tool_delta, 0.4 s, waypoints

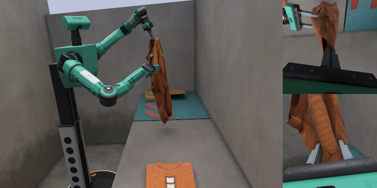R 95 254 1582, 37 9 92, 93 0 -38, 48. L 88 32 1654, 38 92 -3, 33 -10 94, 3. Base. Camera 840, -2 28 96, 100 8 0

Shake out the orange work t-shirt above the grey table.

R500500500500500499480 L500500499500500500497 B500500500
